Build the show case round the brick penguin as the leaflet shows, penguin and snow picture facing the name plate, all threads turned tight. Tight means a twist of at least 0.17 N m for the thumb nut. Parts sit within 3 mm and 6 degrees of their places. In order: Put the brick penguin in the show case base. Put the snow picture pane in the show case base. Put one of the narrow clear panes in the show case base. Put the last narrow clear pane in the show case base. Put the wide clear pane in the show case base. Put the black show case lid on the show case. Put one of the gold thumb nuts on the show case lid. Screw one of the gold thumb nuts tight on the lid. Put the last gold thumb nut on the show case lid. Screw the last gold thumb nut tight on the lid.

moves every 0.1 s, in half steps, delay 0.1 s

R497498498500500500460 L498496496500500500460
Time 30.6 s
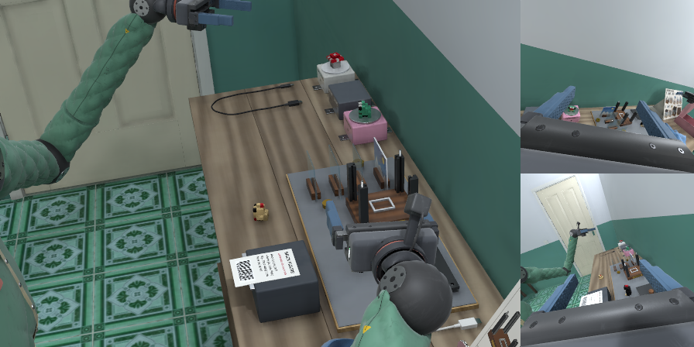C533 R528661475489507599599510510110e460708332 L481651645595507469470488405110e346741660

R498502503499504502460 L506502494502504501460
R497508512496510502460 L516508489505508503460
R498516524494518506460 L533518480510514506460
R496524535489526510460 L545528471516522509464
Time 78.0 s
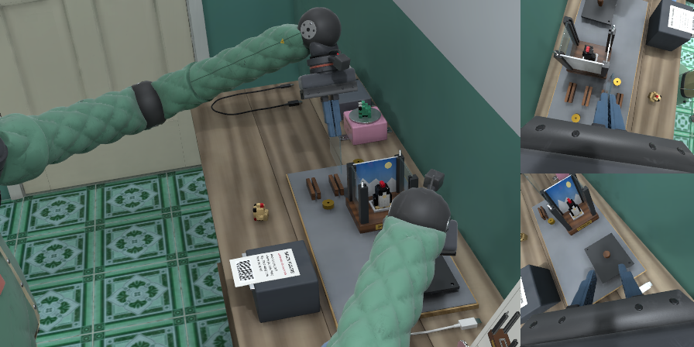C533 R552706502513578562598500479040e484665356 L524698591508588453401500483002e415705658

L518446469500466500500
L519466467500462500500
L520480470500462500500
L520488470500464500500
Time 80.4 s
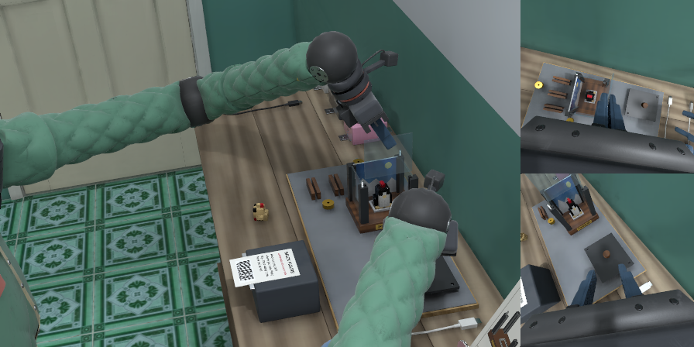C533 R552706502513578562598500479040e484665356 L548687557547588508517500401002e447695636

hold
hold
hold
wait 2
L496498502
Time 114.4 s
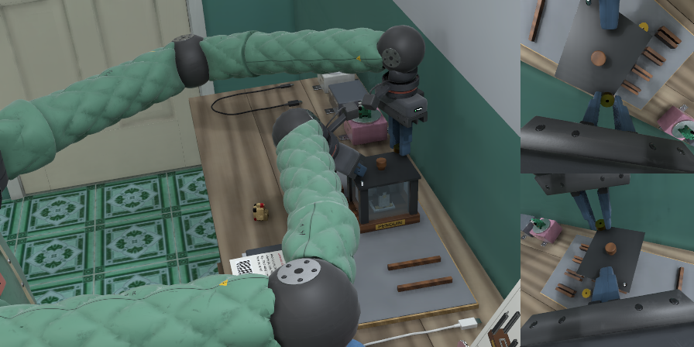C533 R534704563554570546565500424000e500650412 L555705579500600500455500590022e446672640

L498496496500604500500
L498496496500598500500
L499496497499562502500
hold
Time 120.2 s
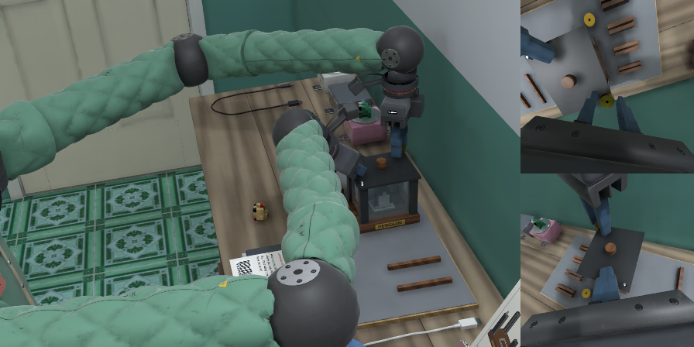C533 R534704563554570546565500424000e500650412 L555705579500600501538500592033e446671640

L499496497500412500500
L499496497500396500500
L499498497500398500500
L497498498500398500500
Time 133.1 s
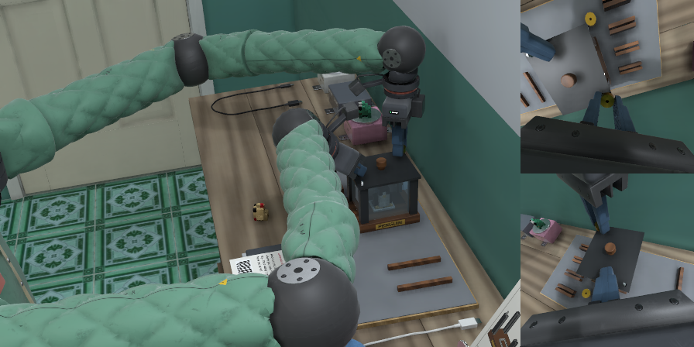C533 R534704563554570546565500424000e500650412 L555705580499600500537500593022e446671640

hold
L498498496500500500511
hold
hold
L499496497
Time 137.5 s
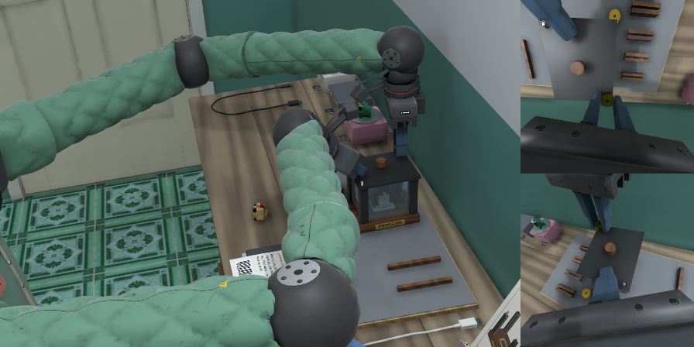C533 R534704563554570546565500424000e500650412 L555705580500600500511500599022e446672640

L497498498499522502500
hold
hold
L497496498500500500511
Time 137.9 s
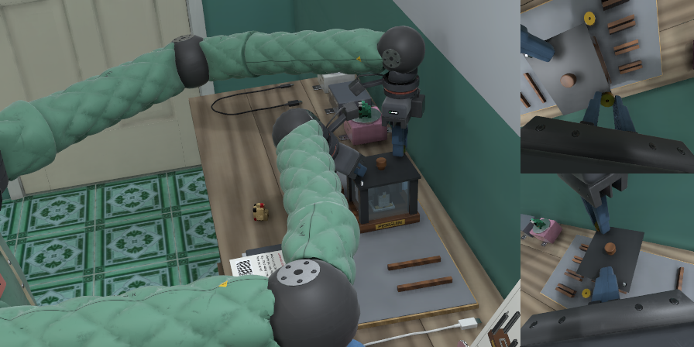C533 R534704563554570546565500424000e500650412 L555705580500600500538500593022e446672640

hold
hold
hold
L498498499
hold
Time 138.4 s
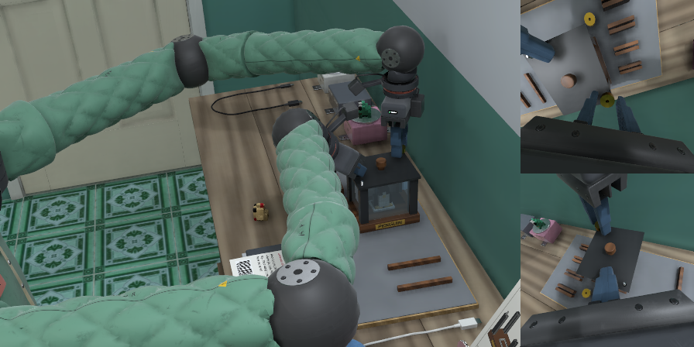C533 R534704563554570546565500424000e500650412 L555705580499600500538500593033e446672640

hold
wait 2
L499498497501492498500e510496492
L499498497501456498500e511502490
L497494498500418500500
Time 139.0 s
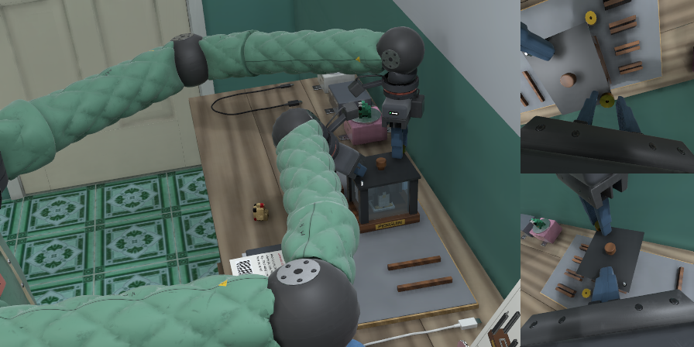C533 R534704563554570546565500424000e500650412 L555705580500600500532500595033e446671640

L497496498500400500500
L498496499500398500500
L499498497500396500500
L499496497501396498500
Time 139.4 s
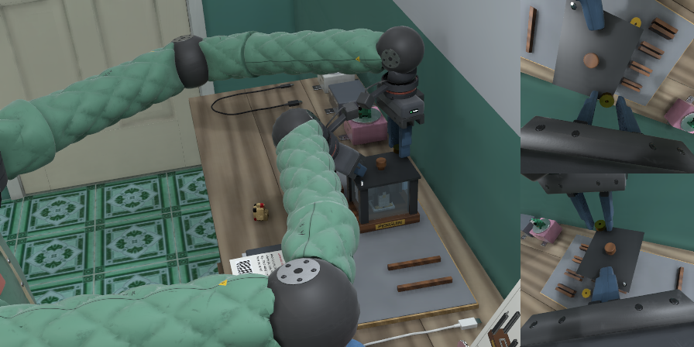C533 R534704563554570546565500424000e500650412 L555705580500600500459500591033e446672640

L498496496501394498500
L497496498500398500500
L498496499500396500500e511504490
L499496497500396500500
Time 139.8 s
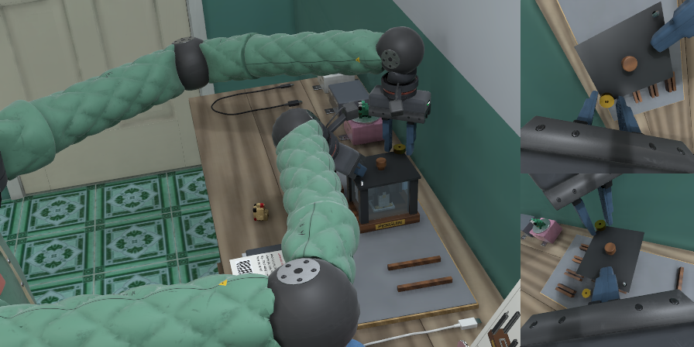C533 R534704563554570546565500424000e500650412 L555705580500600500407499536033e446673640

L499496497501394498500
L497496498501404498500
L497496498500440500500
L498496499500478500500
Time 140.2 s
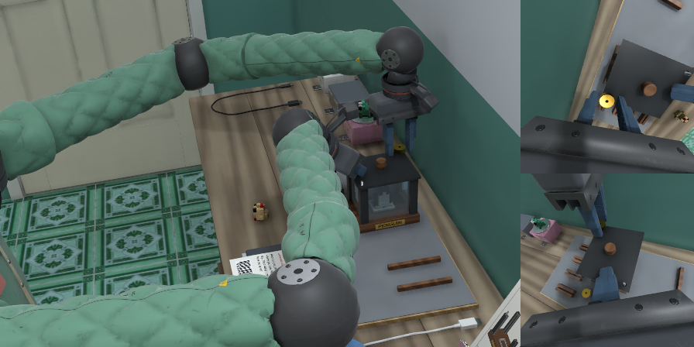C533 R534704563554570546565500424000e500650412 L555705580500600501407500465033e446673640

hold
L499496497500500500484
hold
hold
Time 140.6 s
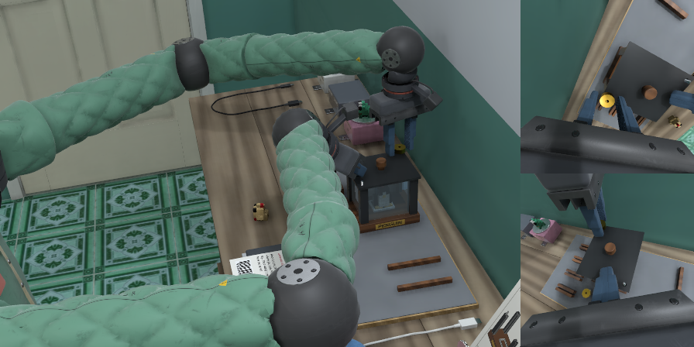C533 R534704563554570546565500424000e500650412 L555705580500600500408500461033e446674640

hold
L497498498500508500500
L497498498500544500500
L497498498500584500500
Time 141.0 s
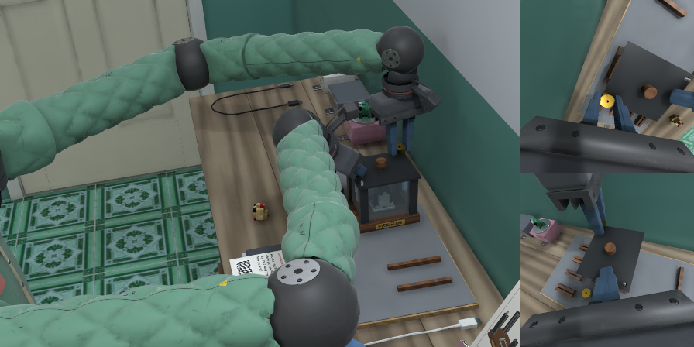C533 R534704563554570546565500424000e500650412 L555705580500600500406500467022e446674640

L497498498500600500500
L497498498500604500500
L498498499500606500500
L498498499500604500500
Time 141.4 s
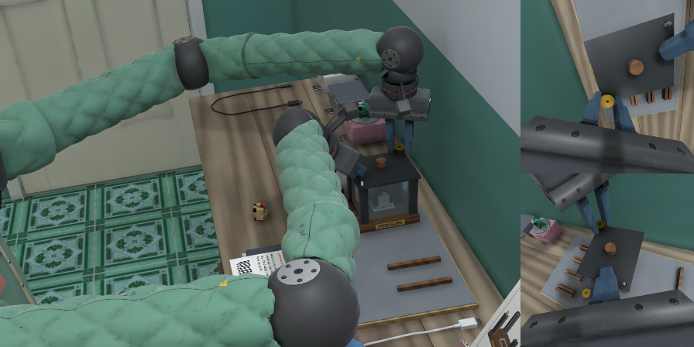C533 R534704563554570546565500424000e500650412 L555705580500600500408500539022e446673640

L498498499500606500500
L498498499500604500500
L497498498502602501500
L497498498502606501500e510494492
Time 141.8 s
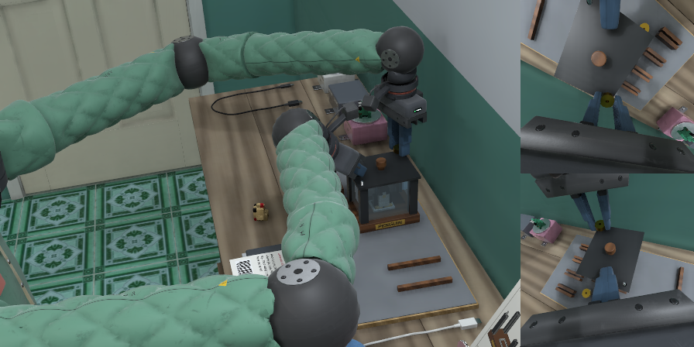C533 R534704563554570546565500424000e500650412 L555705580500600500463500593022e446673640

L497498498501606503500
L498498499501596503500
L498498499500562500500
L498498499500522500500
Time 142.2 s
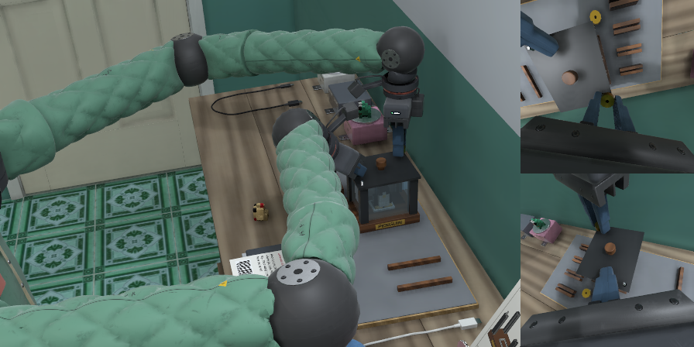C533 R534704563554570546565500424000e500650412 L555705580500600500534500594022e446671640

hold
hold
L498498496500500500511
hold
hold
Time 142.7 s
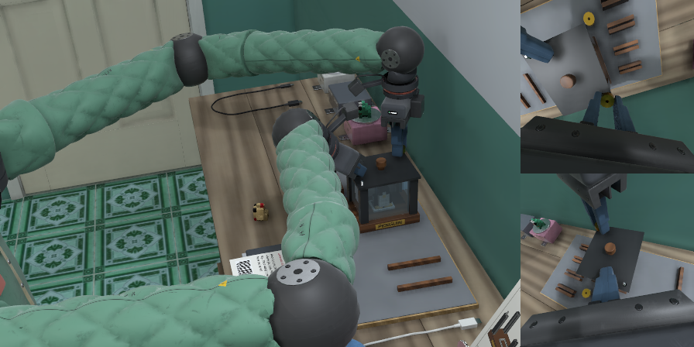C533 R534704563554570546565500424000e500650412 L555705580500600500538500592026e446671640

L498496499
hold
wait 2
L499496497500456500500
L499496497500412500500
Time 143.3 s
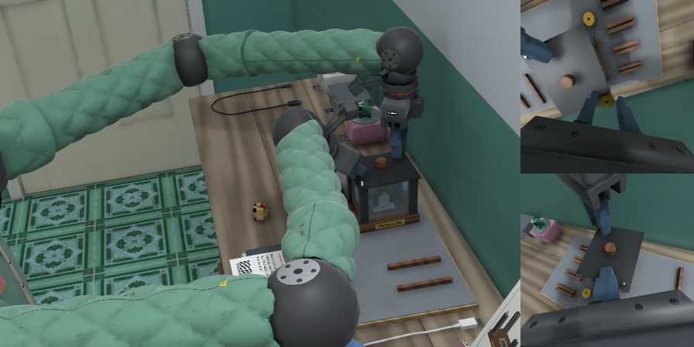C533 R534704563554570546565500424000e500650412 L555705580500600500538500592033e446671640

L498496496501396498500
L497496498501398498500
L498496499500396500500
L498496499500394500500
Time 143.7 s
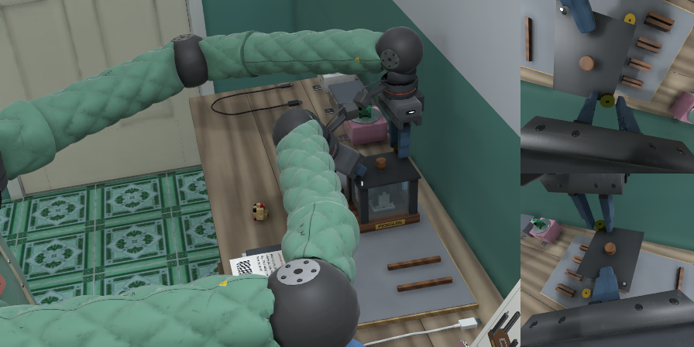C533 R534704563554570546565500424000e500650412 L555705580500600501469500595033e446672640

L499496497500396500500
L498496496500398500500
L498496496500398500500
L499496497501398498500
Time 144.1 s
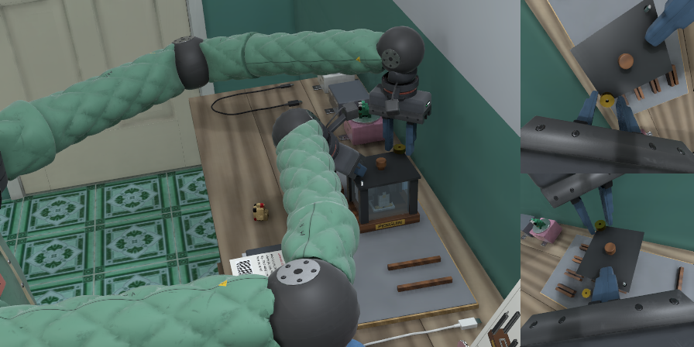C533 R534704563554570546565500424000e500650412 L555705580500600500410499544033e446673640

L498496499501396498500
L497496498500404500500e511504490
L498496499500440500500
hold
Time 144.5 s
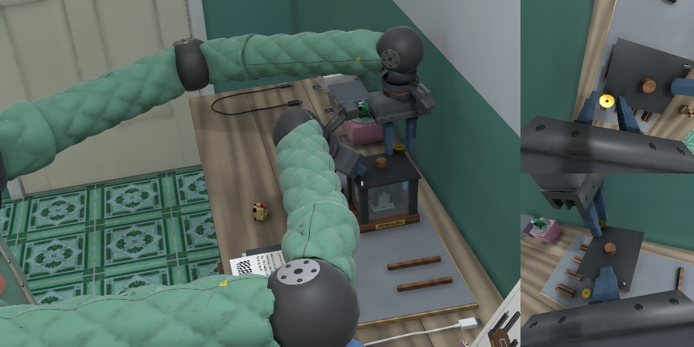C533 R534704563554570546565500424000e500650412 L555705580499600500405500470033e446674640

hold
L498496496500500500484
hold
hold
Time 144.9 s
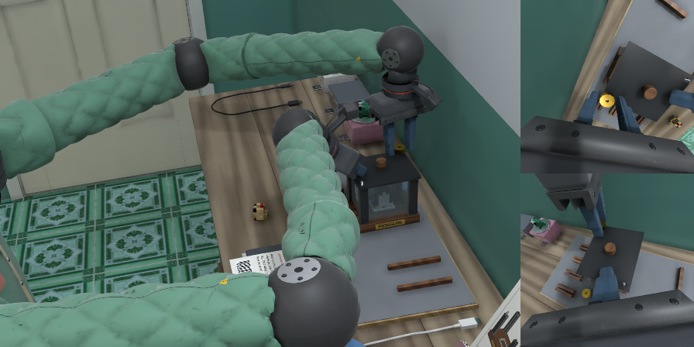C533 R534704563554570546565500424000e500650412 L555705580500600500408500461027e446673640

hold
L498496499501508498500
L498496499500544500500
L498496499500582500500
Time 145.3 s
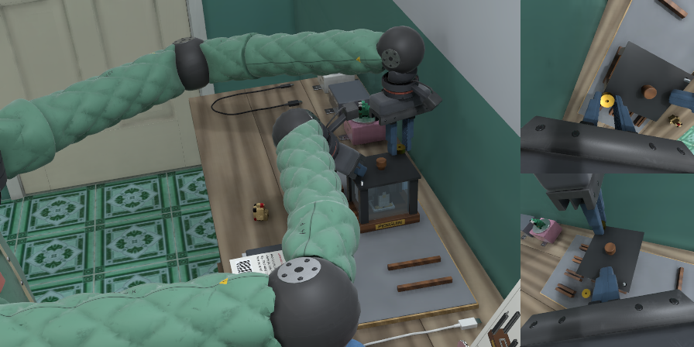C533 R534704563554570546565500424000e500650412 L555705580500600500407500463022e446673640

L497496498500602500500
L497496498500606500500
L499496497500604500500
L499498497500604500500
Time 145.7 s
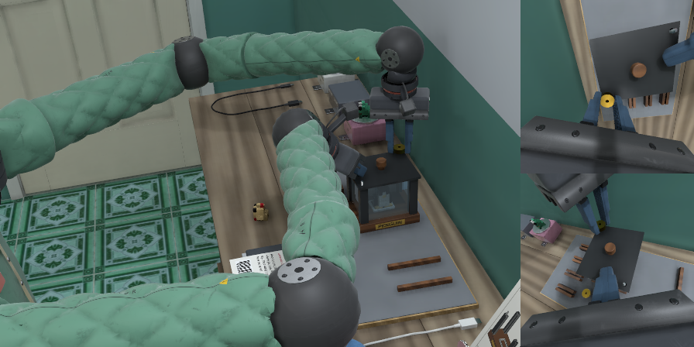C533 R534704563554570546565500424000e500650412 L555705580500600500405500531022e446673640

L498496496500602500500
L497496498502604501500
L498498499502602501500
L498498499501604503500
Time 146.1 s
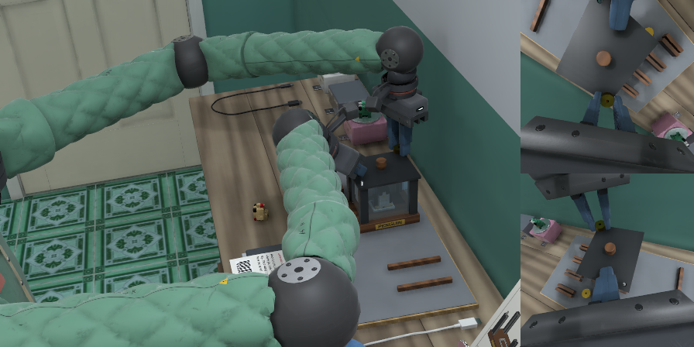C533 R534704563554570546565500424000e500650412 L555705580500600501454500589022e446672640

L497498498501606503500
L498498496500596500500
L499498497500560500500
hold
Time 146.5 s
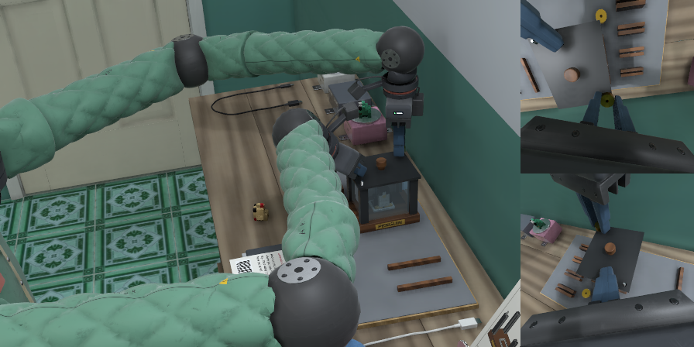C533 R534704563554570546565500424000e500650412 L555705580500600500528500596022e446672640

hold
L498496499500500500500
hold
L497496498500500500511
hold
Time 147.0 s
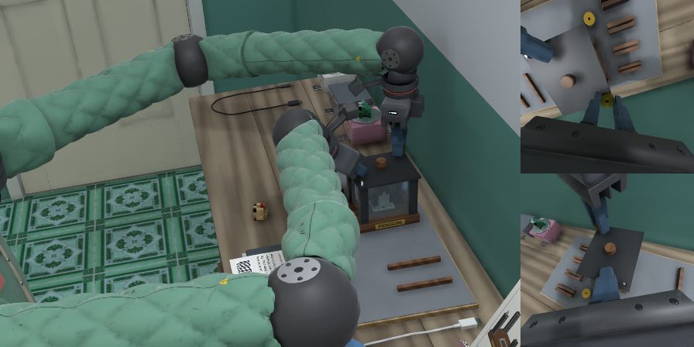C533 R534704563554570546565500424000e500650412 L555705580500600500538500593022e446672640

hold
L499496497
hold
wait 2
L498496499500456500500
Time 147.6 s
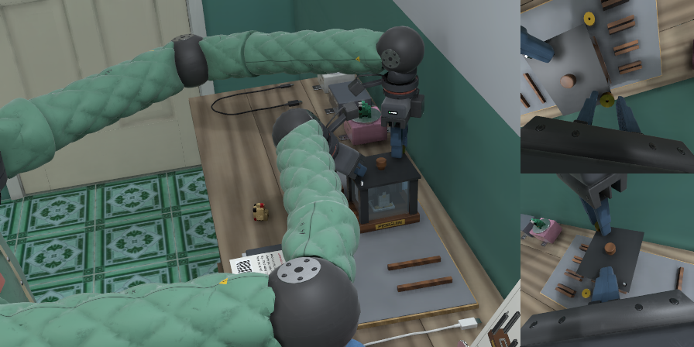C533 R534704563554570546565500424000e500650412 L555705580500600500538500593033e446672640

L498498499500412500500
L498498496501398498500e510502492
L498496496501398498500
L498494499500396500500
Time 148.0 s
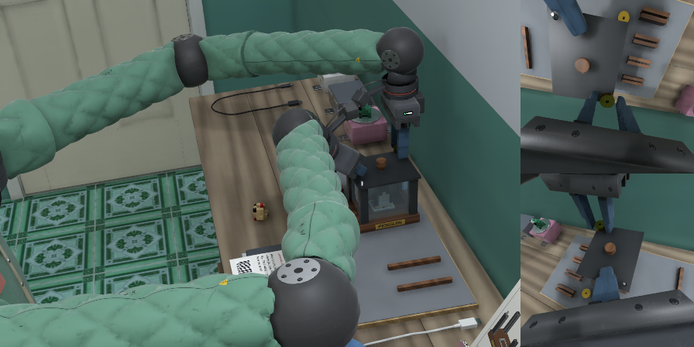C533 R534704563554570546565500424000e500650412 L555705580500600501477499597033e446672640

L498496499500398500500
L499498497500396500500
L498498496500394500500
L498496496501396498500
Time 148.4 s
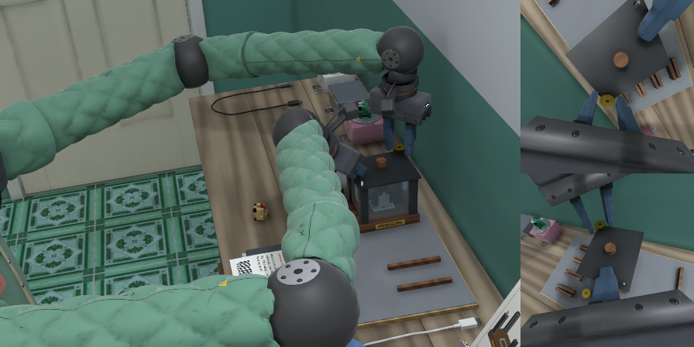C533 R534704563554570546565500424000e500650412 L555705580500600500415499553033e446672640

L499496497501396498500
L498496499500396500500
L498496499500404500500
L498496499501438498500
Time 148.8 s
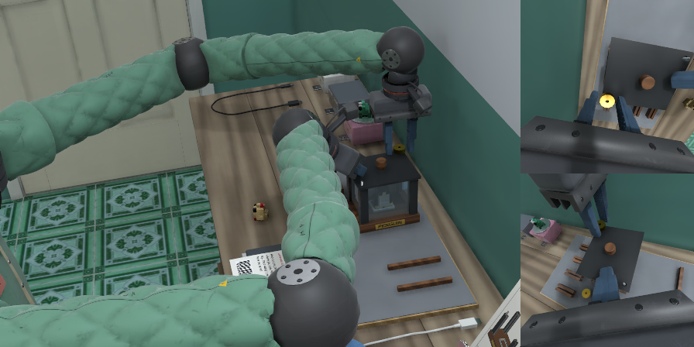C533 R534704563554570546565500424000e500650412 L555705580499600500401500488033e446673640

hold
L498496496500498500500
L498496496500500500484
hold
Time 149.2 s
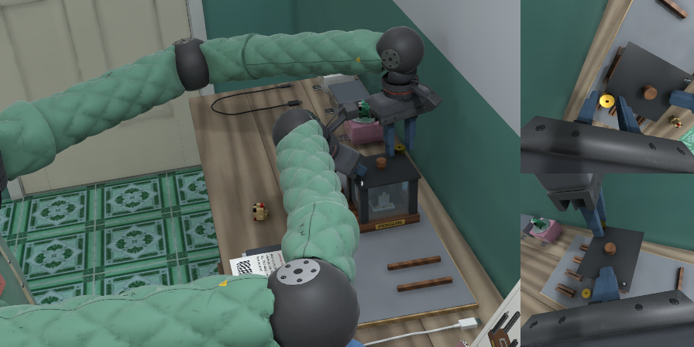C533 R534704563554570546565500424000e500650412 L555705580500600500408500461033e446674640

hold
hold
hold
hold
L498496499500508500500
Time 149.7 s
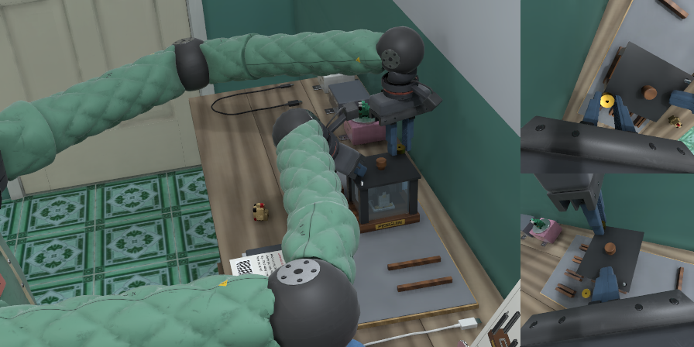C533 R534704563554570546565500424000e500650412 L555705580500600501408500461022e446674640

L498496499500544500500
L498496499500582500500
L498496499500600500500
L498496499500602500500
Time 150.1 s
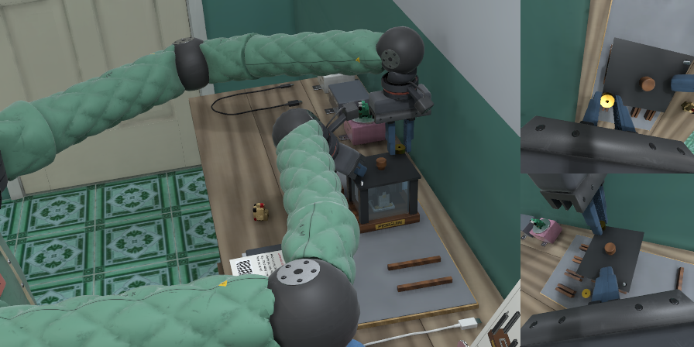C533 R534704563554570546565500424000e500650412 L555705580500600501400500493022e446674640

L499496497500606500500
L499496497500604500500
L499496497501604503500
L499496497501606503500e512498488
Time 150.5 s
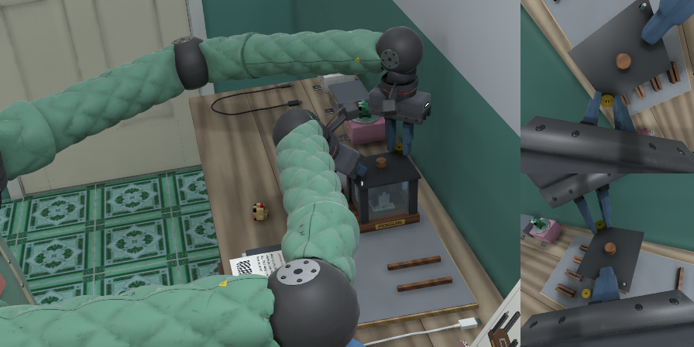C533 R534704563554570546565500424000e500650412 L555705580500600500423500564022e446673640

L499498497500604500500
L498498499500604500500
L498498499500604500500
L499498497500596500500
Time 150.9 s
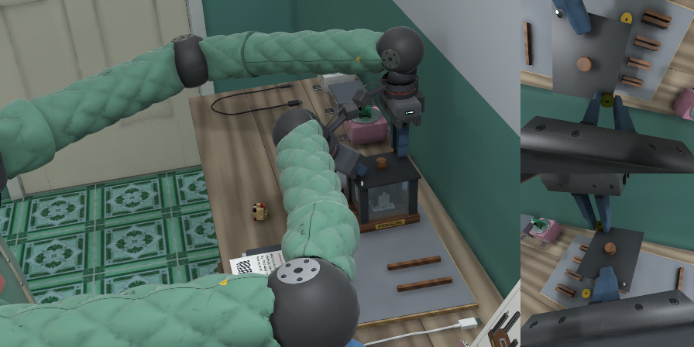C533 R534704563554570546565500424000e500650412 L555705580500600500492499600022e446672640

L499498497500562500500
L499498497500522500500
hold
hold
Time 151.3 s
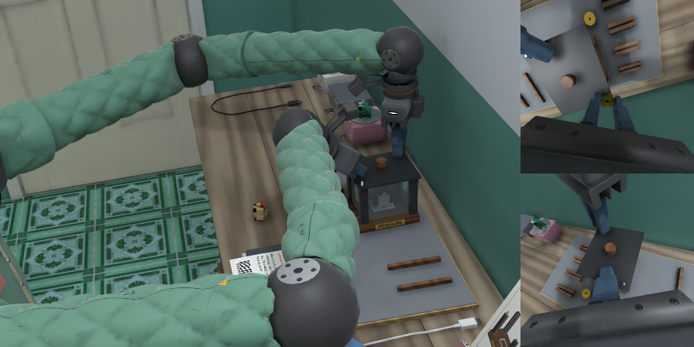C533 R534704563554570546565500424000e500650412 L555705580500600500537500593022e446672640

L499498497500500500511
hold
hold
hold
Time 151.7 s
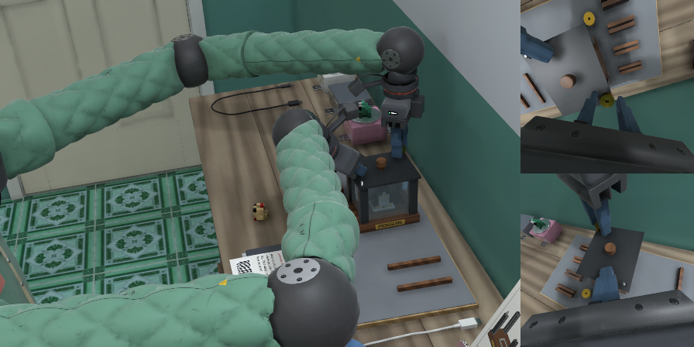C533 R534704563554570546565500424000e500650412 L555705580500600500538500593033e446672640

hold
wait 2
L497496498500458500500
L497496498501414498500
L498496499501398498500
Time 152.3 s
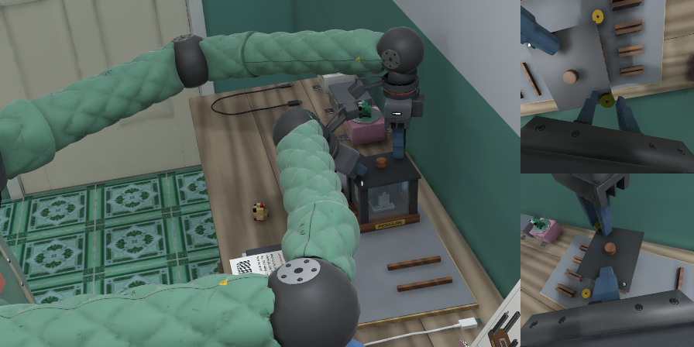C533 R534704563554570546565500424000e500650412 L555705580500600500517500599033e446672640

L499494497500394500500e511500490
L499494497500396500500
L497496498500396500500
L497498498500398500500
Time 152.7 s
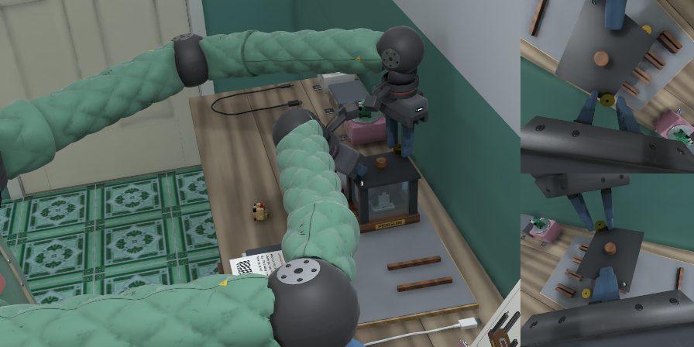C533 R534704563554570546565500424000e500650412 L555705580500600501442499582033e446671640

L498496499501394498500
L499496497501396498500
L498496496500398500500
L498496496500396500500
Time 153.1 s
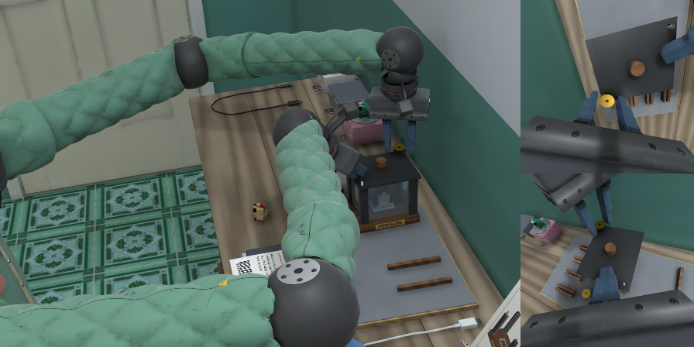C533 R534704563554570546565500424000e500650412 L555705580500600501401500517033e446673640

L497496498501402498500
L498496499501442498500
L498496499500480500500
L499496497500496500500
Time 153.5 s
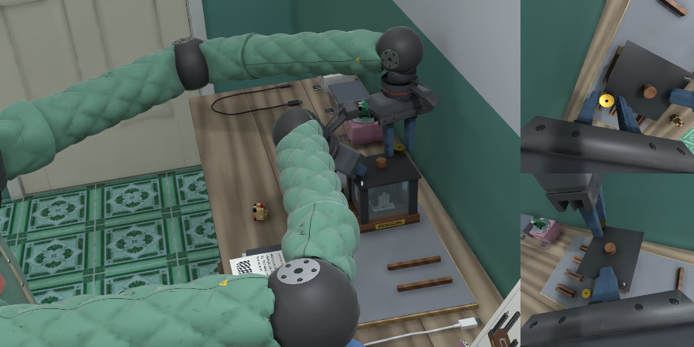C533 R534704563554570546565500424000e500650412 L555705580500600501408500462033e446674640

L499496497500500500484
hold
L497496498
hold
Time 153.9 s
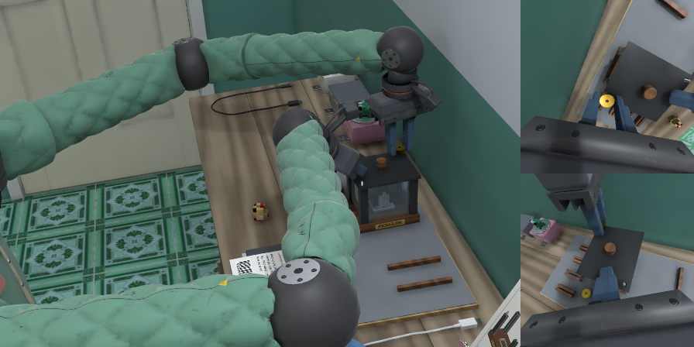C533 R534704563554570546565500424000e500650412 L555705580500600500408500461023e446674640

L497498498500506500500
L497498498500542500500
L497498498500580500500
L497498498500596500500
